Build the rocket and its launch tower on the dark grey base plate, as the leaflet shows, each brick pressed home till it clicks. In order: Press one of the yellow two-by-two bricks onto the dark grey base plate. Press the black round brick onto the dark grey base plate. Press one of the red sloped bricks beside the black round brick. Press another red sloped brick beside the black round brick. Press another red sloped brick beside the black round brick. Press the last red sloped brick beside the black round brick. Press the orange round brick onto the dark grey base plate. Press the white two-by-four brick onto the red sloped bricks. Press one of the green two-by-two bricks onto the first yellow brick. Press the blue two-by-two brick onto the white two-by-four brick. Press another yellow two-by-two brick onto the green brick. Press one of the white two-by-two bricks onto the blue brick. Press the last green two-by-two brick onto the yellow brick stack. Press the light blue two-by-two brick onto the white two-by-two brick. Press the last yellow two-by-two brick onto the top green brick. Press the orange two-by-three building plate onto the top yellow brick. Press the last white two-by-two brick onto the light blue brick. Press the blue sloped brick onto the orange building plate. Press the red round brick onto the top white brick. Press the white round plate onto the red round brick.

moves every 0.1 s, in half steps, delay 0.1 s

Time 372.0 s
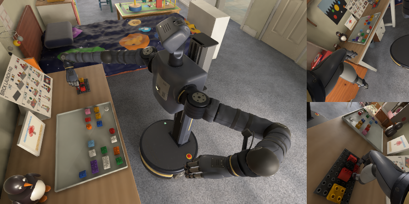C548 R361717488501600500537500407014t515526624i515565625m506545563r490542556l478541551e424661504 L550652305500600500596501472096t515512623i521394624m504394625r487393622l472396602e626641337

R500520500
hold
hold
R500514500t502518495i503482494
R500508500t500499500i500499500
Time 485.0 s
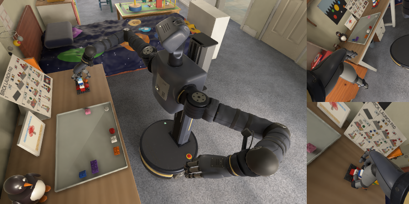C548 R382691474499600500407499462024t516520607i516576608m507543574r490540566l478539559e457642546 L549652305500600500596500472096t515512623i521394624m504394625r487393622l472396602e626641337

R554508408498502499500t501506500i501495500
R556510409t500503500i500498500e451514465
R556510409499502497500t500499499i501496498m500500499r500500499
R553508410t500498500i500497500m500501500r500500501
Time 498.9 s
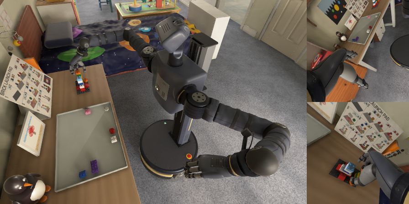C548 R371688492504600495408501461036t515512624i515583625m507543574r490541566l479539559e459642548 L549652305500600500596500472096t515512623i521394624m504394625r487393622l472396602e626641337

R558506408500500500500t500502500i500496500m499500500r500499500l500500501
R559508406t500512499i501486499m500500499r500500499l500500499
R559510406500500500500t500497500i500502500m500500501r500500501l501500501
R558510408502500501500i500503500
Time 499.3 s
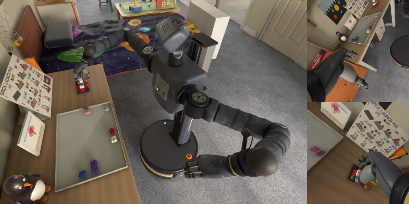C548 R384690472503600495408501461023t515521624i516573625m506543573r490540565l478539559e457642547 L549652305500600500596500472096t515512623i521394624m504394625r487393622l472396602e626641337

R558510408
R558512408e450512466
R558512408500502500500
R556510407502502501500
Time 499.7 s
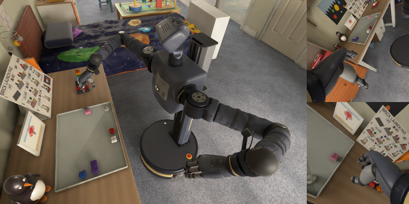C548 R397692452503600496408501462030t515516624i515578625m506543574r490540566l479539560e449645541 L549652305500600500596500472096t515512623i521394624m504394625r487393622l472396602e626641337

R558514408
R558512408
R558512408502500501500e434520413
R558512408e437520399
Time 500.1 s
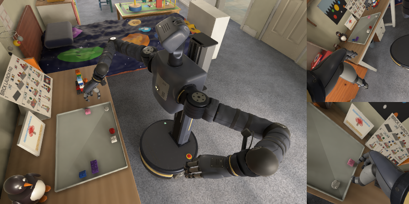C548 R410695432502600497407501462030t515516624i515578625m506543574r490540566l479539560e435650527 L549652305500600500596500472096t515512623i521394624m504394625r487393622l472396602e626641337

R558510408e444522391
R558512408502502501500e450524386
R558512408e459520377
R558512408
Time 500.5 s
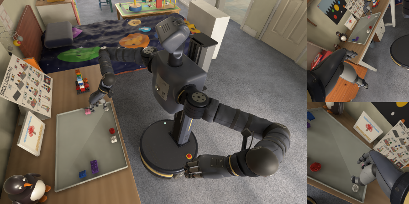C548 R423697412501600498407501463030t515516624i515578625m506543574r490540566l479539560e423654503 L549652305500600500596500472096t515512623i521394624m504394625r487393622l472396602e626641337

R558510408
R558512408501500503500
R558514408e502512374
R558518410
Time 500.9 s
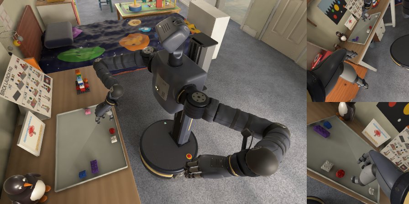C548 R435700392500600499407500463030t515516624i515578625m506543574r490540566l479539560e419659476 L549652305500600500596500472096t515512623i521394624m504394625r487393622l472396602e626641337

R553526417500500500500
R544534432
R526538460500500500500
R510532484
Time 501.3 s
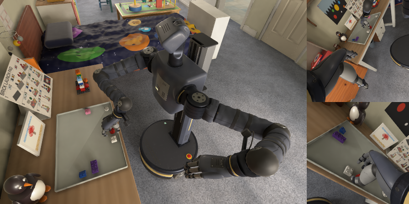C548 R446706376500600500407500464030t515515624i515578625m506543574r490540566l479539560e423663453 L549652305500600500596500472096t515512623i521394624m504394625r487393622l472396602e626641337

R503518497500500500500
hold
hold
R497514503t500503500i500498500
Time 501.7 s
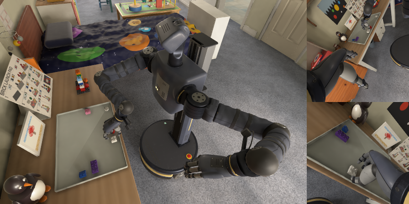C548 R447709375500600500407500464030t515515624i515578625m506543574r490540566l479539560e424666451 L549652305500600500596500472096t515512623i521394624m504394625r487393622l472396602e626641337

R496526505t500505500i500495500e499506508
R498528506
R499522502t500504500i500496500
R500518500t500503500i500496500
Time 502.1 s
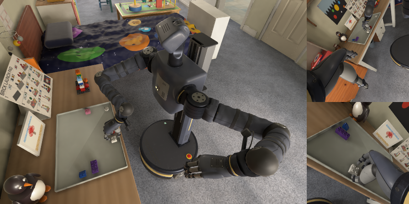C548 R446714376500600500407500464024t515520624i515574625m506543574r490540566l479539560e424667452 L549652305500600500596500472096t515512623i521394624m504394625r487393622l472396602e626641337

R500512500t500503500i500496500
Rt500503500i500496500
Rt500503500i500496500
R500500500t499503500i499496500
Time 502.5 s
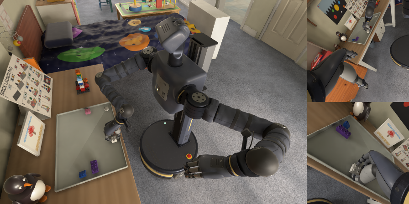C548 R446716376500600500407500464018t516523624i516570625m506543574r490540566l479539560e425668452 L549652305500600500596500472096t515512623i521394624m504394625r487393622l472396602e626641337

Rt499503500i499496500
Rt500506499i500494499
Rt502519495i503481494m500500497r500500497l500500498
R500496500t504532488i506470487
R499474502t504534486i506467485m500500497r500500497l501500497
R496448505t503535486i506467485m500500497r500500497l501500497
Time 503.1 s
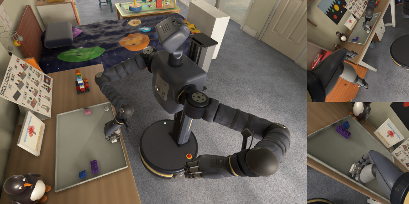C548 R446715376500600500407500464014t516526624i515566625m507544571r490540564l479539558e425668452 L549652305500600500596500472096t515512623i521394624m504394625r487393622l472396602e626641337

R482434528m500500497r500500497
R466434552m500500497r500500497l500500498e475458555
R452448573t504534486m500500497r500500497l500500498e474462584
R445464583e481474601
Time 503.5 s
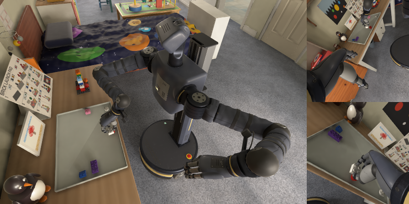C548 R441702383500600500407500464013t514527624i517566625m507544568r490540560l479539555e421662458 L549652305500600500596500472096t515512623i521394624m504394625r487393622l472396602e626641337

R441478588t506534486m500500497r500501497l500501498e490482613
R440482590e498480620
R440484590e507478623
R440484590m500501498r499501499l500501499e518478624
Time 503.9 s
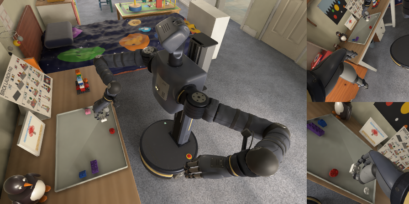C548 R428697402500600500407500464013t515527624i517566625m507544565r490541557l479540552e419657482 L549652305500600500596500472096t515512623i521394624m504394625r487393622l472396602e626641337

R440486590e528476619
R440486590
R440484590500498500500r500502499l500501499
R440484590
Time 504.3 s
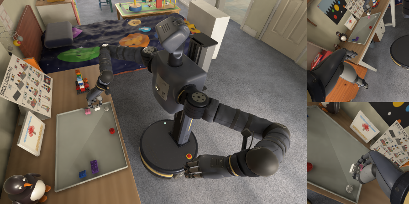C548 R415694421500600500407500463014t515527624i517566625m507545563r490542557l478541552e424652508 L549652305500600500596500472096t515512623i521394624m504394625r487393622l472396602e626641337

R440484590
R440484590
R440484590
R440486590t506534486
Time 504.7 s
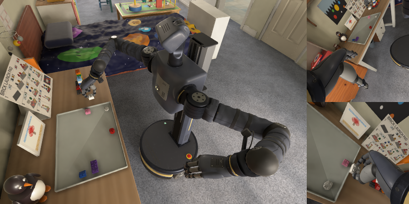C548 R402690441500600500407500463014t515527624i517566625m507545563r490543556l478542551e436648529 L549652305500600500596500472096t515512623i521394624m504394625r487393622l472396602e626641337

R440486590
R440484590
R440484590
R440486590
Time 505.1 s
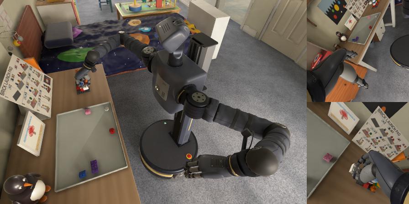C548 R389687460500600500407500463014t516527624i517566625m507545563r490543556l478542551e448645540 L549652305500600500596500472096t515512623i521394624m504394625r487393622l472396602e626641337

R440486590
R441486588
R442490586
R446496579
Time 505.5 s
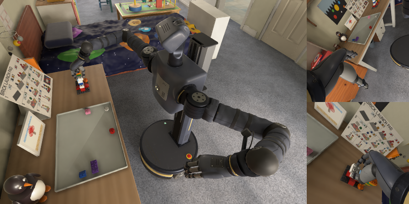C548 R376684479501600500407500463014t516527624i517566625m507545563r490543556l478542551e455642545 L549652305500600500596500472096t515512623i521394624m504394625r487393622l472396602e626641337

R461504559
R477510537
R488508517
R496504505
